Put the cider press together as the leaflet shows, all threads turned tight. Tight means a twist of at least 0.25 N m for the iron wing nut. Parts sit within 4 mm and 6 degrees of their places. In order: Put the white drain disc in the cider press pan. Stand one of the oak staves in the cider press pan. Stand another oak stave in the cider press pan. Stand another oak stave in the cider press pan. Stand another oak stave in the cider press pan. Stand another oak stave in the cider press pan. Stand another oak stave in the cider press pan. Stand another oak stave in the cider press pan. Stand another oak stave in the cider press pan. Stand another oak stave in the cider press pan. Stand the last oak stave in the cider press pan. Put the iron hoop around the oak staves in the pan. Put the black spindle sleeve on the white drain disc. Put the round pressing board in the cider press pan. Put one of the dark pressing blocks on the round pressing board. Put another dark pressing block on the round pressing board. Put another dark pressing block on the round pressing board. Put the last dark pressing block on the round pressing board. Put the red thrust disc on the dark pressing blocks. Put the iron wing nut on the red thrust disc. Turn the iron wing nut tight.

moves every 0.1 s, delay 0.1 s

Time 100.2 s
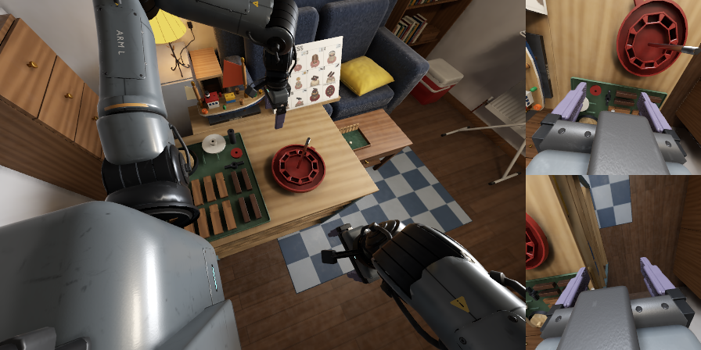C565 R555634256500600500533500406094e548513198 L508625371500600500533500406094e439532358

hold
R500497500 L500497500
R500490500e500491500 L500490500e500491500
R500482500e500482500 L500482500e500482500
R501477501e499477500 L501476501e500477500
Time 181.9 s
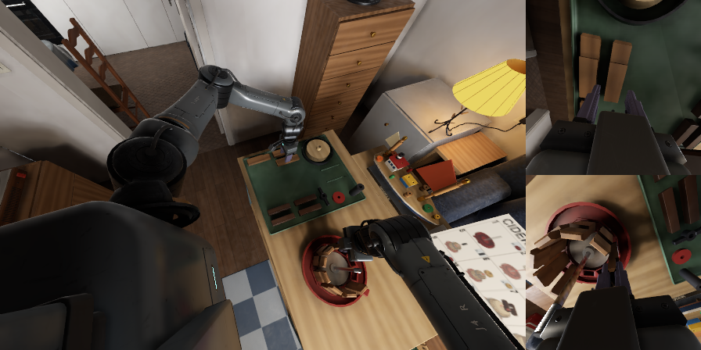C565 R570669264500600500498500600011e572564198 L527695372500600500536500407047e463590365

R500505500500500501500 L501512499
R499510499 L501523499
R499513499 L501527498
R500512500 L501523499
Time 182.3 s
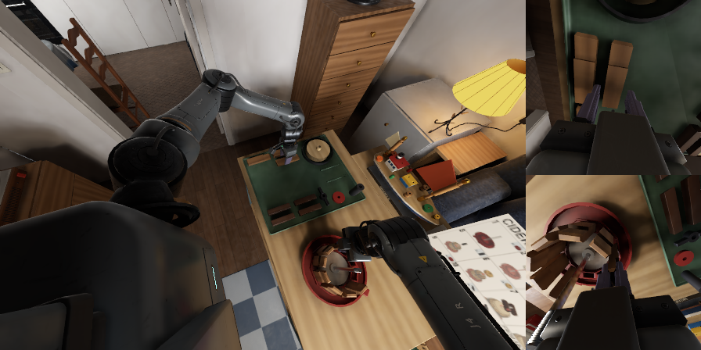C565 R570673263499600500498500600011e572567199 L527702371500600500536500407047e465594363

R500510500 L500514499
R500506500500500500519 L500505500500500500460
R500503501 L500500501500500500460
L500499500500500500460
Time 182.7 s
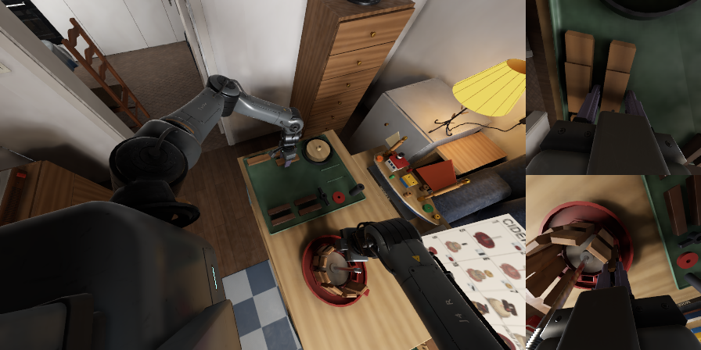C565 R570676263499600500498500600011e571569200 L527706371500600500536500407047e467596363

hold
L500500500500500500460
L500500500500500500466
R500498499 L500498500
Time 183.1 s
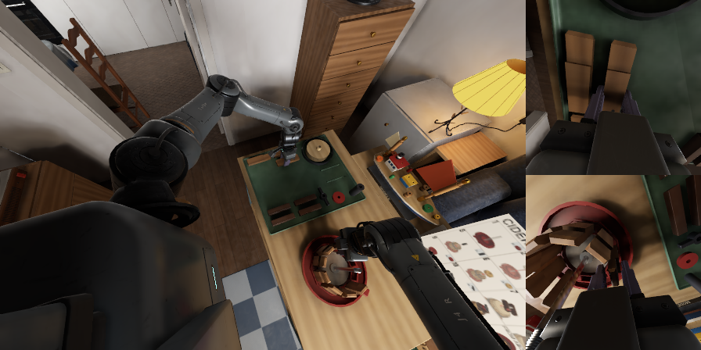C565 R570676264499600500498500600030e571569200 L527706371500600500536500407033e467596363

R500488499 L500487500
R500476500 L501474499e495484506
R499463502500498500500e500474495 L502464494501502497500e486480508
R497454502500496500500e498467496 L503460485502505493500
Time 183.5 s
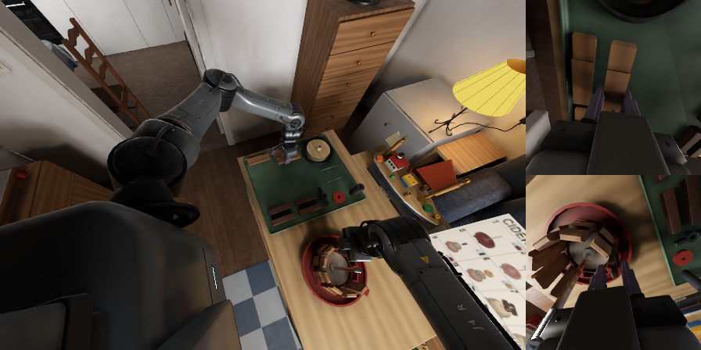C565 R570668263499600500497500600030e572565198 L528698371501600500535500406033e465592364

R489451504500490500500 L504466471504509487500
R481454508500483500500 L507474459505513482500
R476461510500477500500 L507479451504515478500
R474468513500474500500 L508480448503516476500
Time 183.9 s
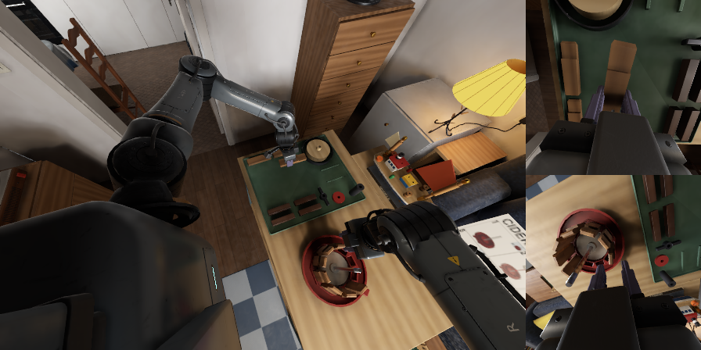C565 R563646267500600501473499596030e569548198 L531683354527596506517501402033e447583367

R472473513499473500500 L508481447501516476500
R472475513499473500500 L509481447500516476500
R474476512500474500500 L509481448498517475500
R476478511500477500500e486480511 L509482448497517475500
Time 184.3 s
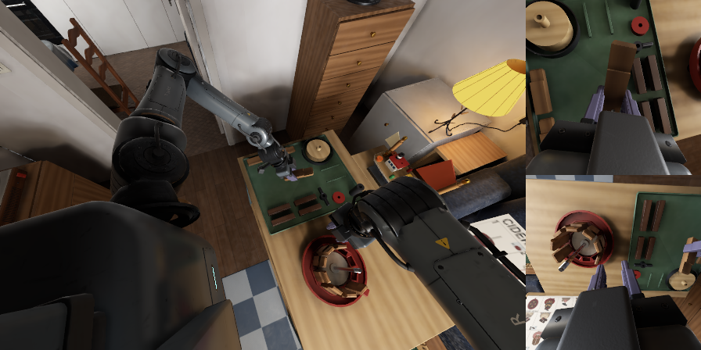C565 R551635272500600500437500578030e563539203 L535675331560580496493500400033e435580366

R481483509500482500500e487483509 L509481449496516475500
R487488506500487500500 L509481449495516475500
R493494503500493500500 L509481449493516476500
L509481449492516477500
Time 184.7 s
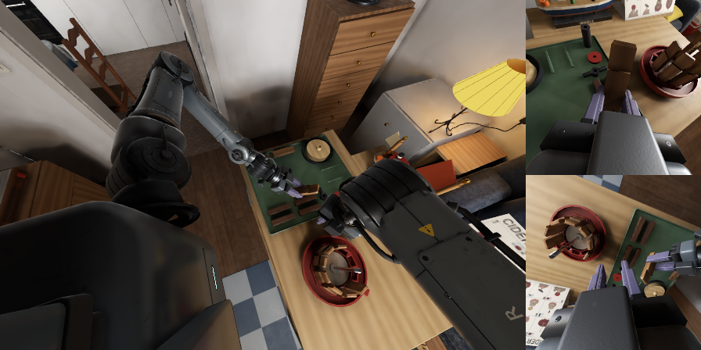C565 R544629275500600500422500563030e559534206 L539666308581553474470500405033e435584365

L509481449491516477500e518524498
L508482449489516478500
L508482451488515479500
L507484453488514482500
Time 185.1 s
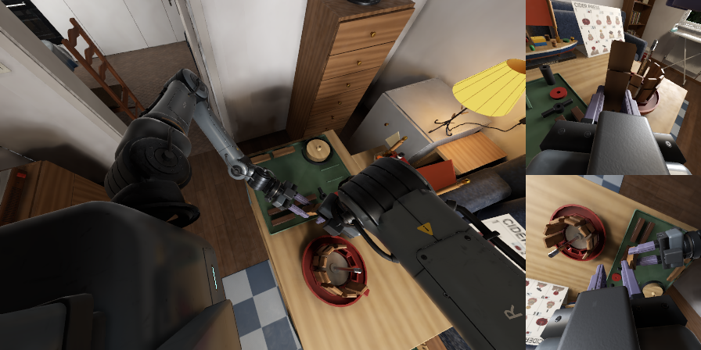C565 R544629275500600500422500563030e559534206 L543658286584519449448500415033e443597363

L506487463490512486500
L504490475493508490500
L502495487497504495500
hold
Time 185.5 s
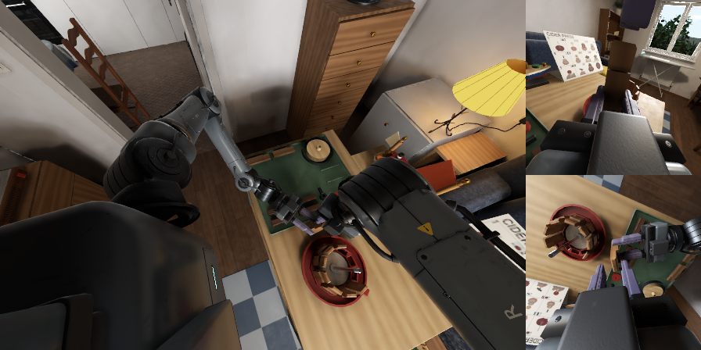C565 R544629275500600500422500563030e559534206 L545654274578500437437500422033e450605360

L500500500
hold
R500502500
R500511500
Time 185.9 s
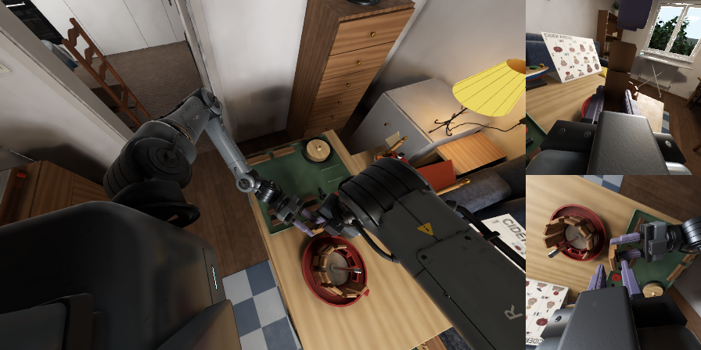C565 R545629275500600500423500563030e559534206 L545654274578500437437501422033e450605360

R500521500
R500525500
R500523500500499501470
R501514499
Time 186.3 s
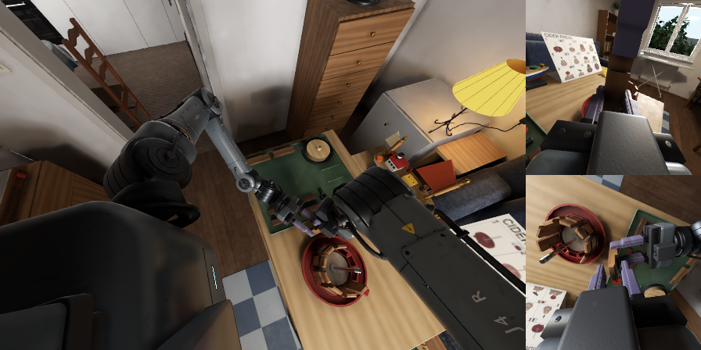C565 R545639275500600500422500563030e561540208 L545654274578500437437500422033e450605360

R501504500500500500500
R500500500
hold
hold
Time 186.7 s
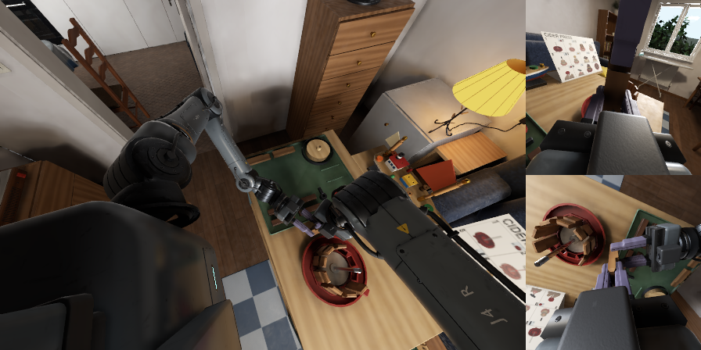C565 R545640275500600500422500563011e561541208 L545654274578501437437501422033e450605360

L500499500499500500517
hold
hold
hold
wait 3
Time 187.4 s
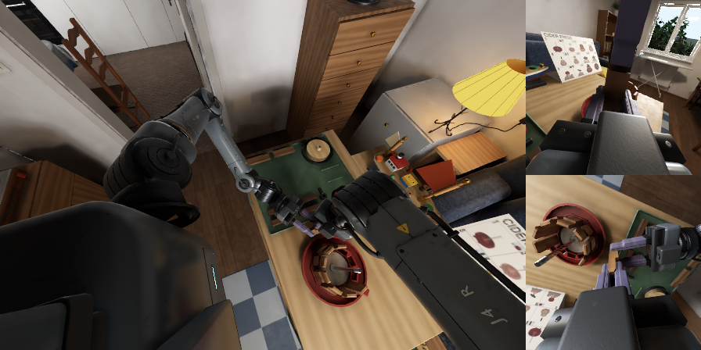C565 R545640274499600500422500563011e561541208 L545654274578500437437500422041e450605360

L500501500500500500500
R502500499 L498501502
R508503495500503500500 L490500509
R516506491500508500500 L479501519501499501500
